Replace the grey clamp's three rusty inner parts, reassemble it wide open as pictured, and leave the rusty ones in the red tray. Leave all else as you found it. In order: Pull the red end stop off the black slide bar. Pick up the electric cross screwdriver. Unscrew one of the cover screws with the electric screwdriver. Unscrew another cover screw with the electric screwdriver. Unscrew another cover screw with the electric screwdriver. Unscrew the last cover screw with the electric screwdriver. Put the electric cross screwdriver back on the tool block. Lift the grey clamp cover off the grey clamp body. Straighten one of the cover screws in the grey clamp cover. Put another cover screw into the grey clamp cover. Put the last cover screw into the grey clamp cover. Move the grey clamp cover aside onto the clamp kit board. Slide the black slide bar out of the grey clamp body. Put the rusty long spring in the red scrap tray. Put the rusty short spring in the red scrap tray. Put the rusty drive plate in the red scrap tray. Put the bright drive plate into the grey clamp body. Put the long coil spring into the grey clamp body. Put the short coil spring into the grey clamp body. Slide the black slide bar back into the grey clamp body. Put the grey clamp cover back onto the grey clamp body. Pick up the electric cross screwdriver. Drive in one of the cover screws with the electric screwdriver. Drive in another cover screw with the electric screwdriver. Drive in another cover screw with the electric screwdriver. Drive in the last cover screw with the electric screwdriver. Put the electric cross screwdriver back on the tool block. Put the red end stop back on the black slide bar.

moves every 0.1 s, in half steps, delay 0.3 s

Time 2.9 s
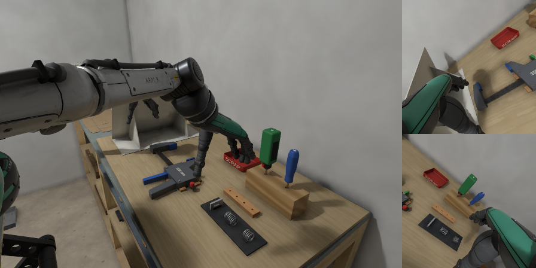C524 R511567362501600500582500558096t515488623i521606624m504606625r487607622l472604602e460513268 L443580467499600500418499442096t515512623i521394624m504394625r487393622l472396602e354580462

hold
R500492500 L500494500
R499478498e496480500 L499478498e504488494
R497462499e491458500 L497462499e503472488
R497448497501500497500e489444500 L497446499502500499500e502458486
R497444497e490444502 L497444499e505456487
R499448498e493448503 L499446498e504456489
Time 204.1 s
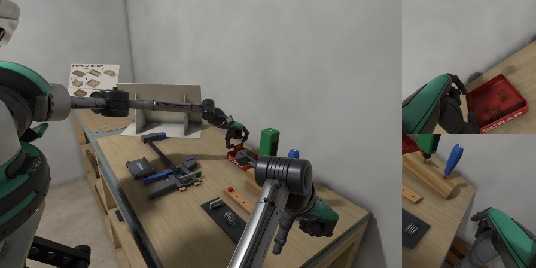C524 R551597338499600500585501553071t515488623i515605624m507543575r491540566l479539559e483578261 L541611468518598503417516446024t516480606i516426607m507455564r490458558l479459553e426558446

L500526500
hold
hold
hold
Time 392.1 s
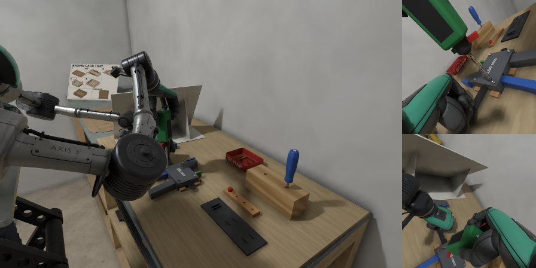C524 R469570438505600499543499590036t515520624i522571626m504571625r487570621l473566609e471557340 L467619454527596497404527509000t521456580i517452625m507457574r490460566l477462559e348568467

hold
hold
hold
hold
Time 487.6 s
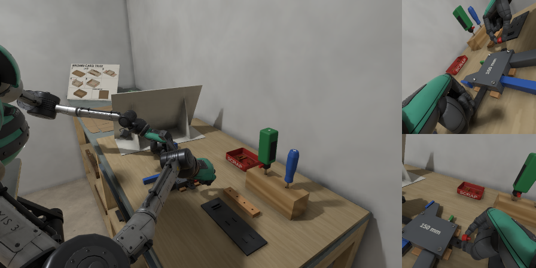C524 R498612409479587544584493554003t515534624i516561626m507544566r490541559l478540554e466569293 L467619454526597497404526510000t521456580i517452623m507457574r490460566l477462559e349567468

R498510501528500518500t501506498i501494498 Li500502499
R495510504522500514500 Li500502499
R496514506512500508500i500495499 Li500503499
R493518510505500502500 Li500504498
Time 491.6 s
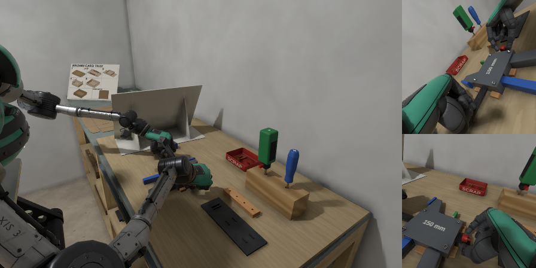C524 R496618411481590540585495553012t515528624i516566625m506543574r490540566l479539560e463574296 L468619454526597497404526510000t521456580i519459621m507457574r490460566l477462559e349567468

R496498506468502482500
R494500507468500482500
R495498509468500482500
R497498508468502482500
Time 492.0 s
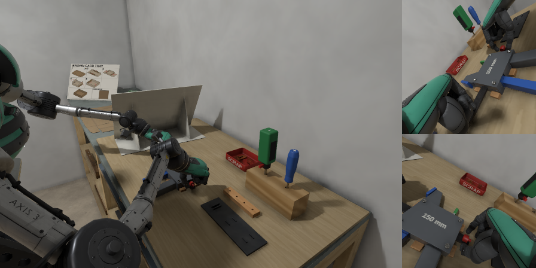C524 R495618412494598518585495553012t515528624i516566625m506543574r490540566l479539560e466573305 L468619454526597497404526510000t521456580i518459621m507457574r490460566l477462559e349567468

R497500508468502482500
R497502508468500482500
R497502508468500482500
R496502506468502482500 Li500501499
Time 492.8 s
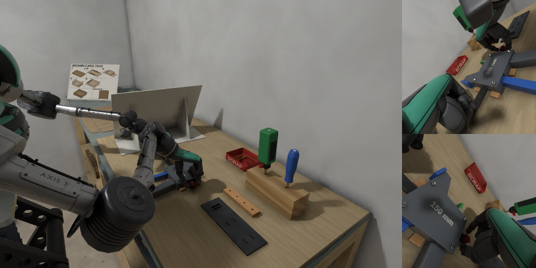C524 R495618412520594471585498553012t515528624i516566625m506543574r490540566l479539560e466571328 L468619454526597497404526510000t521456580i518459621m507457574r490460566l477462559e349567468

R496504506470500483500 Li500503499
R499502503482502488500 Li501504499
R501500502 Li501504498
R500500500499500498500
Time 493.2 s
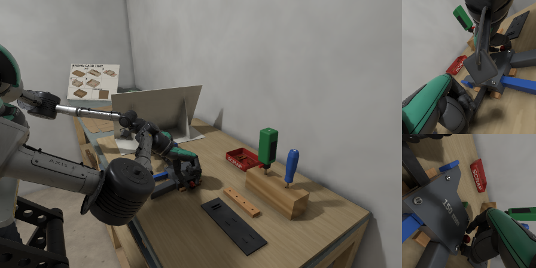C524 R495618413531581450585500553012t515528624i516566625m506543574r490540566l479539560e464569340 L468619454526597497404526510000t521456580i518459621m507457574r490460566l477462559e349567468

Li500504498
Li500504499
R498498501
Rt500502500i500498500 Li501505498
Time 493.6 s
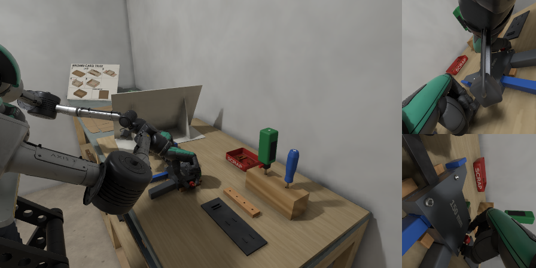C524 R495618413535575443586500552012t515528624i516566625m506543574r490540566l479539560e462568344 L468619454526597497404526510000t521456580i519461620m507457574r490460566l477462559e349567468

R500498500t500504500i500496500 Li500502498
Li500501499
Rt500504500i500496500 Li500503498
Ri500496500 Li500502498
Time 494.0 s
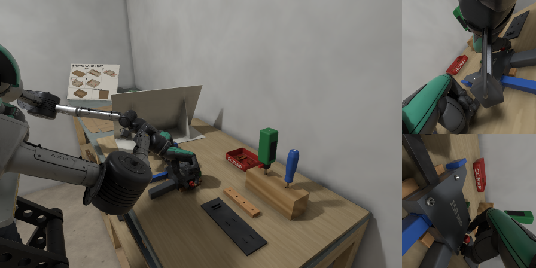C524 R494618413535575443585499552011t515528624i516566625m506543574r490540566l479539560e462568344 L468619454526597497404526510000t521457581i519461621m507457574r490460566l477462559e349567468

Rt499503500i500495500 Li499497501
Rt499500500i500499500 Li498495502
Rt500504499i500496499m500500499r500500499l500500499
Rt501509497i501492497m500500497r500500497l501500497
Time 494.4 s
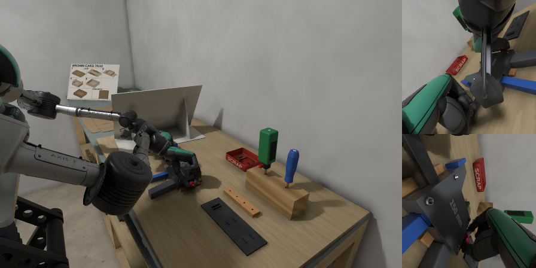C524 R494618413535575443585500552005t516532624i516562626m506543574r490540566l479539560e462568344 L468619454526597497404526510000t521457580i519461621m507457574r490460566l477462559e349567468

Rt502511496i502490496
Rm500500497r500500497l501501497
Rt501511497i501489497m500500497r500500497l501501497
Rm500500497
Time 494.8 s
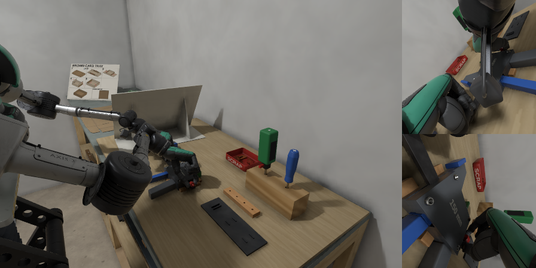C524 R494618413535575443585499552003t515533624i516560625m506543573r490540565l479539558e462568344 L467619454526597497404526510000t521456580i519459621m507457574r490460566l477462559e349567468

Rm500500497r500500497l500500498
hold
Rm500500497r500501497l500500498 Li499497501
hold
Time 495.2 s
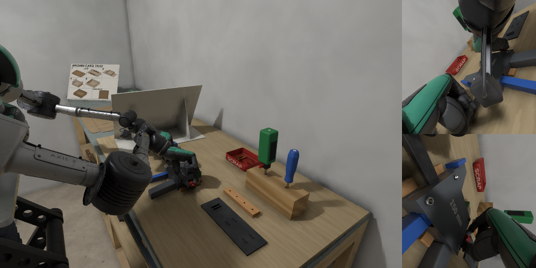C524 R494618413535575443585499552003t515534624i516560625m506544569r490540561l479540555e462568344 L467619454526597497404526510000t521456580i519459621m507457574r490460566l477462559e349567468

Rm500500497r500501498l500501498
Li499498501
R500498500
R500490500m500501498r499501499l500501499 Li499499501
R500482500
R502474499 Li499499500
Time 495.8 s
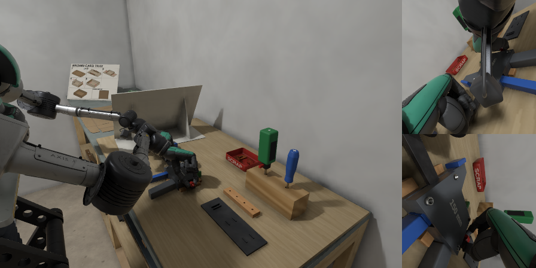C524 R494618413535575443585499552003t515534624i516559626m506544564r490541557l478541551e462568344 L468619454526597497404526510000t521456580i519459621m507457574r490460566l477462559e349567468

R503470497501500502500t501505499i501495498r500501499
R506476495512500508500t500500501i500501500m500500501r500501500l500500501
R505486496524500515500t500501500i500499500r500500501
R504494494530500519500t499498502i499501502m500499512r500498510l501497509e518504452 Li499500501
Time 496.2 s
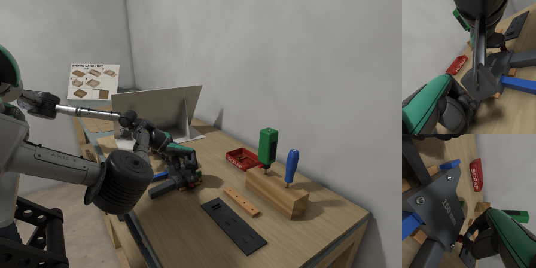C524 R494614413535575444585499552000t516541622i517552624m506545562r490542556l478542551e463567344 L468619454526597497404526510000t521456580i519460621m507457574r490460566l477462559e349567468

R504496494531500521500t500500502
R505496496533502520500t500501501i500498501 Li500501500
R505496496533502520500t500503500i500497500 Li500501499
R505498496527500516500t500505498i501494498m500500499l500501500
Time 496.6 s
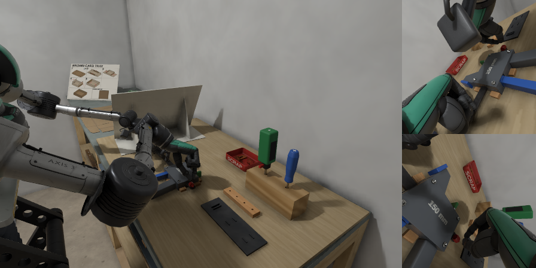C524 R495611412527587458585499552000t515539624i516554625m506543570r490541562l478539556e467567336 L468619454526597497404526510000t521456580i519460621m507457574r490460566l477462559e349567468

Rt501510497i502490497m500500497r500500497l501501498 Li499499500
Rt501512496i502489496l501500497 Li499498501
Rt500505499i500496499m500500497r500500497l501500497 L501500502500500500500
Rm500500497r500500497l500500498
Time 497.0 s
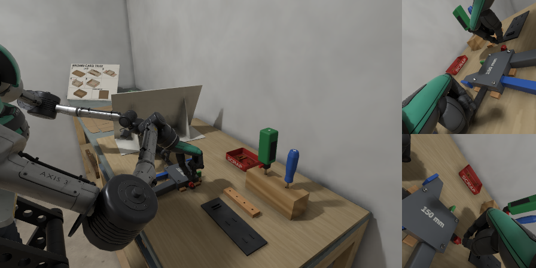C524 R495611412515596477586499552000t515541624i517552625m506544574r490541566l479539559e468570326 L468619454526597497404526510000t521456580i519461621m507457574r490460566l477462559e349567468

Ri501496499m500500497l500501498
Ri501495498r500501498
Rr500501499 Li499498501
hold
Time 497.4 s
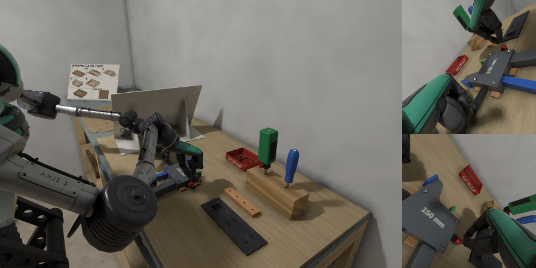C524 R495611412515596477586499552000t515541625i516553626m506544569r490541561l479539556e468570325 L468619455526597497404526510000t521456580i519460621m507457574r490460566l477462559e349567468

R498500501494500496500t500501499i500498500m500500501r500500501l500500501
R497504503484500489500t500492500i499507501m500500503r500500502l500500502 Li499498500
R497506503476500486500t500484500i499515500m500500505r500501503l500499504
R497506503473500484500t500484500i499516500m500500505r500501503 Li499498501
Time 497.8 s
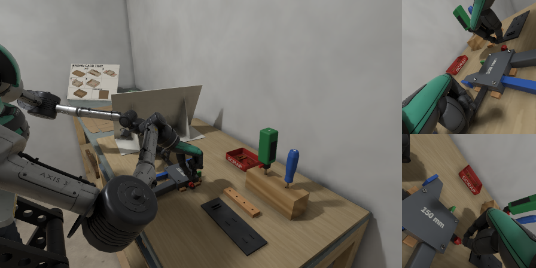C524 R495611412515596477586499552000t515541625i517553626m506544568r490541560l479540555e468570325 L468619454526597497404526510000t521456580i518459622m507457574r490460566l477462559e349567468

R495506504473498484500t500490500m500500502r500500502
R494508505473498484500m500500501 Li499499500
R495506502476500485500r500499501
R496506502476500486500
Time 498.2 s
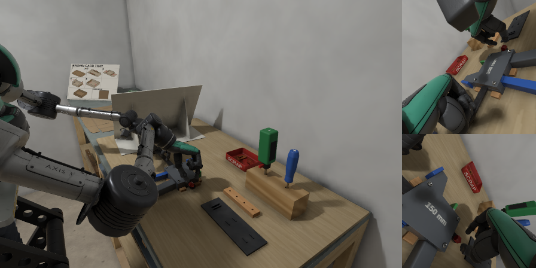C524 R495612412524589461585499552014t515526624i516567626m506544574r490542564l478539559e467569332 L468619454526597497404526510000t521456580i518458622m507457574r490460566l477462559e349567468

R499504503485500491500r500499501 Li499499500
R498502501494500496500r500499501 Li499499501
hold
Li499501500
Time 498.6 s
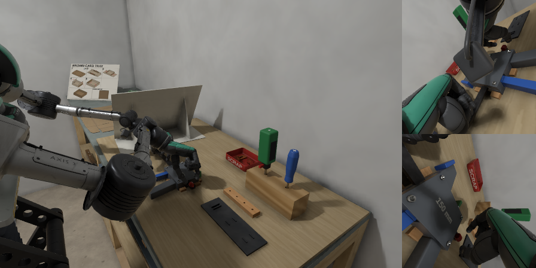C524 R494613412533578446585500552017t515524624i515570626m506544574r490541565l478539559e465568340 L468619454526597497404526510000t521456580i518457622m507457574r490460566l477462559e349567468

Li500503499
hold
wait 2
R500510500 Li500501499
R501520502
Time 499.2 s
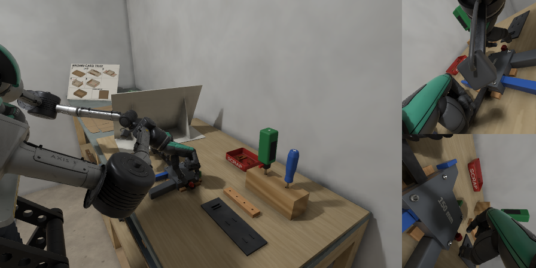C524 R494613412533577445585500552017t515524624i515570626m506544574r490540566l478539559e464567341 L468619454526597497404526510000t521456580i518459622m507457574r490460566l477462559e349567468

R501524502 Li499500500
R501520502l500500501
R500512500
hold
Rt500501500 Li499499500
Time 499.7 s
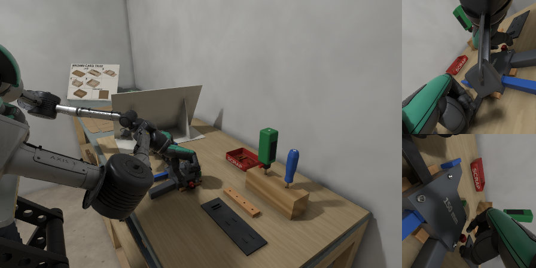C524 R494617412533577445585500552017t515524624i515570626m506544574r490540566l478539559e463568342 L468619454526597497404526510000t521456580i519459621m507457574r490460566l477462559e349567468

Li499498500
hold
hold
Rt500505500i500494500
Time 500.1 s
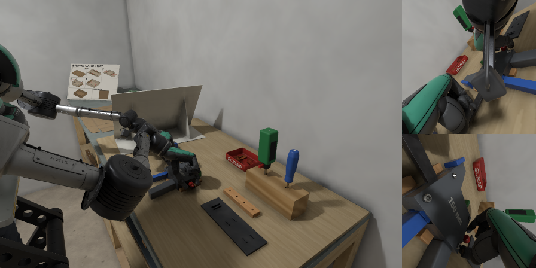C524 R494618412533577445585500552017t515524624i515570626m506544574r490540566l478539560e463569342 L468619454526597497404526510000t521456580i518459622m507457574r490460566l477462559e349567468

R501500502 Li499499501
Rt500505500i500493500
Rt500505500i500493500 Li500501500
R500498500t500504500i500493500
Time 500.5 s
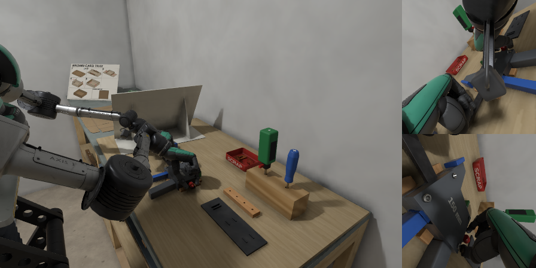C524 R494618412533577445585500552013t515527625i515567626m506544574r490540566l478539560e463569342 L468619454526597497404526510000t521456580i518458621m507457574r490460566l477462559e349567468

Rt500505500i501493500
Rt500503499i501495498
Rt501507498i502491497m500500498r500500499l501500498
Rt501512496i502487495m500500497r500500497
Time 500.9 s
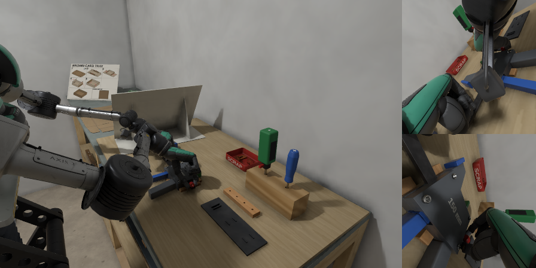C524 R494618413533577445585500552005t515532625i515560627m506544574r490540566l478539560e463569342 L468619454526597497404526510000t521456580i518459622m507457574r490460566l477462559e349567468

Rt502513496m500500497l501500497
Rt502514496i502487496m500500497r500500497
Rt501513496m500500497r500500497l501500497
Rm500500497r500500497
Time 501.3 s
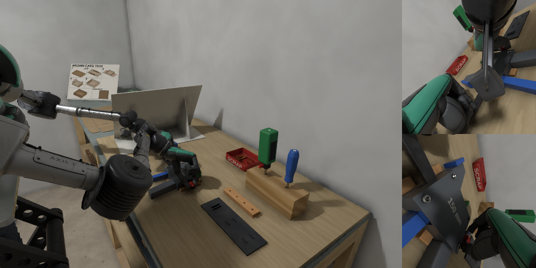C524 R494618413533577445585500552003t515532624i516558626m506544572r490540564l479539558e463569342 L468619454526597497404526510000t521456580i518459622m507457574r490460566l477462559e349567468

Li499500500
Rm500500497r500500497l500500498
Li499499500
hold
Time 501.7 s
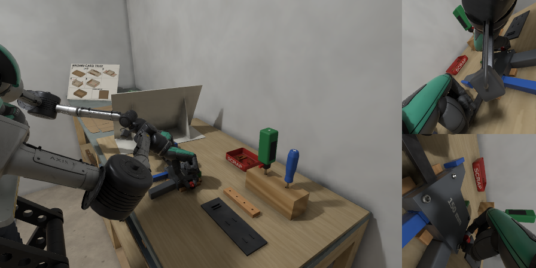C524 R494618413533577445585500552003t515533624i516558626m506544568r490540561l479539555e463569342 L468619454526597497404526510000t521456580i518459622m507457574r490460566l477462559e349567468

Rt502512496m500500497r500501498l500501498
hold
hold
R500498500m500501499r499502499l500501499
R500494500 Li500501500
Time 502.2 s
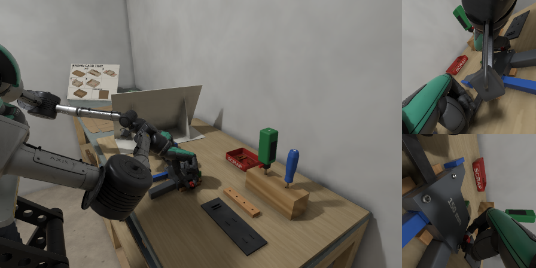C524 R494618413533577445585500552003t515533624i516558626m506544565r491540558l479540553e463569342 L468619454526597497404526510000t521456580i518459621m507457574r490460566l477462559e349567468

R500490500
R500488500 Li500502499
R500486500 Li500501499
R500484500
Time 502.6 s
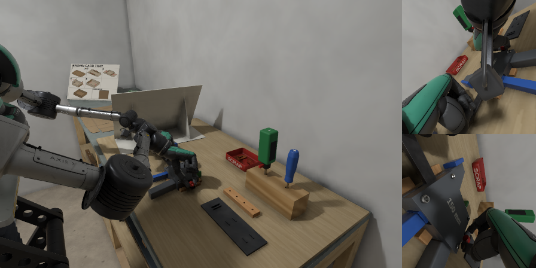C524 R494617413533577446585500552004t515533624i516558626m507545563r490542556l478541551e463569342 L468619454526597497404526510000t521456580i518459622m507457574r490460566l477462559e349567468

R500484500
R500486500
R500488500t503512497r500501499l500501500 Li500501500
R499490498e507492501
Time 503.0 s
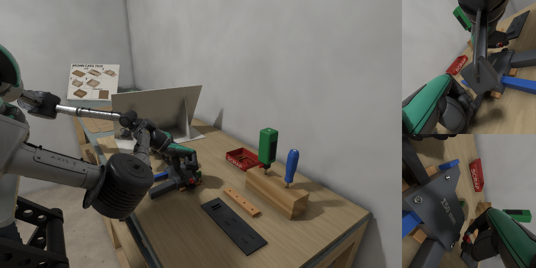C524 R494614413533577446585500552004t515533624i516558626m507545563r490542556l478541551e464568342 L468619455526597497404526510000t521456580i519460621m507457574r490460566l477462559e349567468

hold
hold
hold
R510496498510502502500
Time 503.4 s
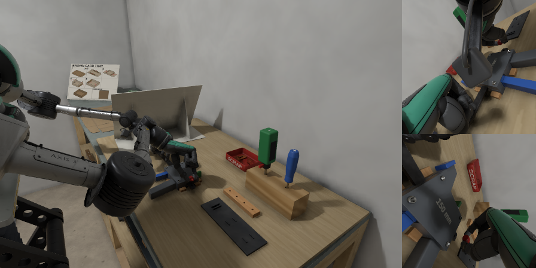C524 R494612413533577446585500552004t516532624i516558626m507545563r490543556l478542551e464567342 L468619455526597497404526510000t521456580i519460621m507457574r490460566l477462559e349567468

R517494495522506505500
R523494492532508508500
R525494491535508511500 L499500498i500499500
R526492490537510510500
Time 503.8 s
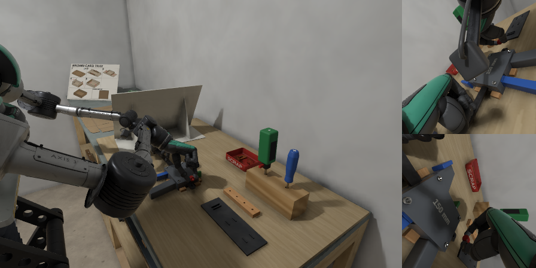C524 R495612412532580449586498551004t516532625i516558626m507545563r490543556l478542551e465567341 L468619455526597497404526510000t521456580i519460621m507457574r490460566l477462559e349567468

R526492490537510510500
R526494490537510510500
R526496490537508510500 L500500500
R525494491537508510500e504504450
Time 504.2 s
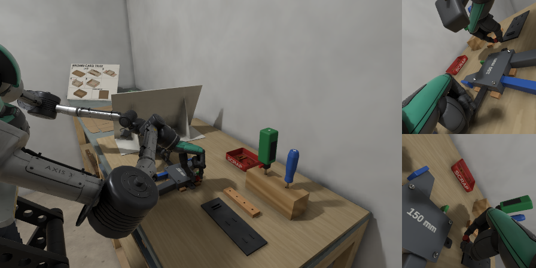C524 R500611411524592469589492544004t516532625i516558626m507545563r490543556l478542551e467569331 L468619454526597497404526510000t521456580i519460621m507457574r490460566l477462559e349567468

R524496489535510511500 Li500501500
R524496489535510511500
R524498489537508510500
R525498491537508510500
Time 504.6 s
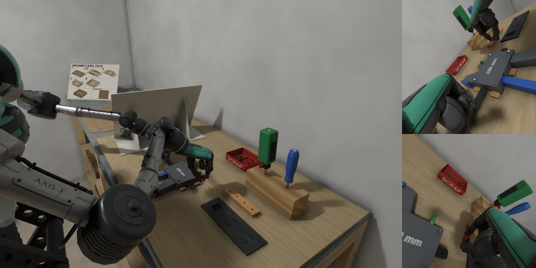C524 R505610411516599494593487535004t516532625i516558626m507545563r490543556l478542551e468571320 L468619454526597497404526510000t521456580i519459621m507457574r490460566l477462559e349567468

R524500489537510510500
R526502490537510510500
R528504490537510510500
R530506489537510510500 Li499499500
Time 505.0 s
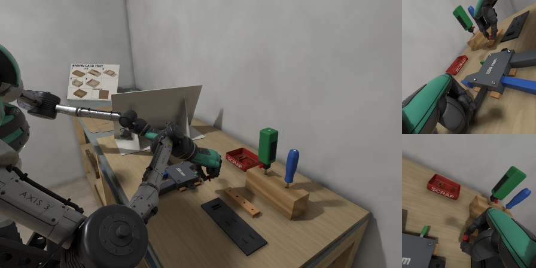C524 R510610410509598520596486526004t516532625i516558626m507545563r490543556l478542551e467572311 L468619454526597497404526510000t521456580i519460621m507457574r490460566l477462559e349567468

R530506489537508510500e489504465
R533508490536508508500e488504468
R533510490536510508500
R528512490537510510500
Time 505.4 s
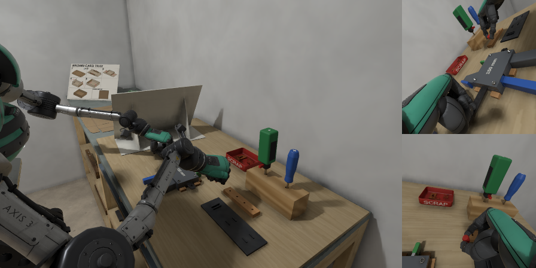C524 R516610408505589544598487515004t516532625i516558626m507545563r490543556l478542551e464575302 L468619454526597497404526510000t521456580i519460621m507457574r490460566l477462559e349567468

R528512490537510510500
R529514491537510510500
R527514492535508509500
R519516494525506506500 Li500501500
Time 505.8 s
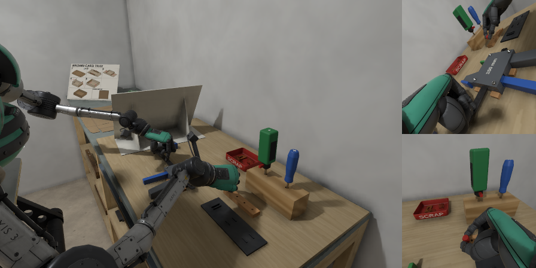C524 R522612407504575566599490506004t516532625i516558626m507545563r490543556l478542551e460577297 L468619454526597497404526510000t521456580i519460621m507457574r490460566l477462559e349567468

R512518497514504502500
R504512500
hold
R500500500
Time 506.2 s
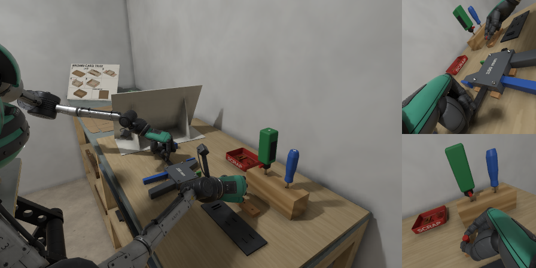C524 R527615406504559580600495499004t516532624i516558626m507545563r490543556l478542551e456580296 L468619454526597497404526510000t521456580i519460621m507457574r490460566l477462559e349567468

Li500499500
hold
Li499499500
hold
R499504498
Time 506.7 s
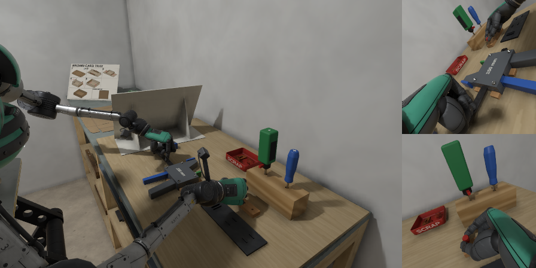C524 R527616406504558581600495498004t516532625i516558626m507545563r490543556l478542551e455581297 L468619454526597497404526510000t521456580i519460621m507457574r490460566l477462559e349567468

R499508498
R498510496
R497510499
Li500501500
R500502500
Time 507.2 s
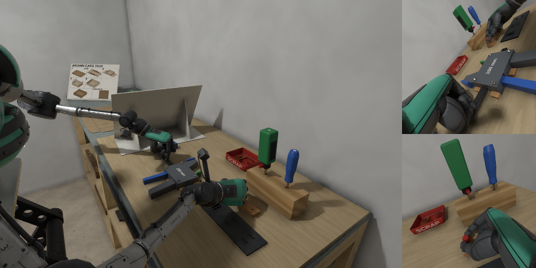C524 R527617406504558581600495498004t516532625i516558626m507545563r490543556l478542551e455582297 L468619454526597497404526510000t521456580i519460621m507457574r490460566l477462559e349567468

R500500500501500502500
hold
hold
hold
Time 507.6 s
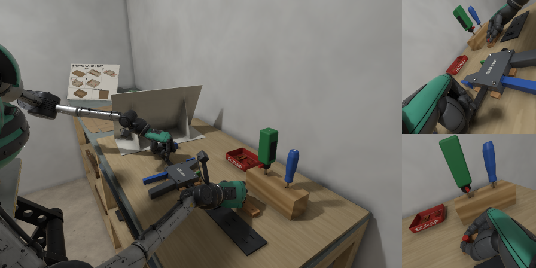C524 R527618406504558581600495498004t516532625i516558626m507545563r490543556l478542551e454582297 L468619454526597497404526510000t521456580i519460621m507457574r490460566l477462559e349567468

R502500499 Li500499500
hold
R500502500 Li499499500
R500502500
R500504500
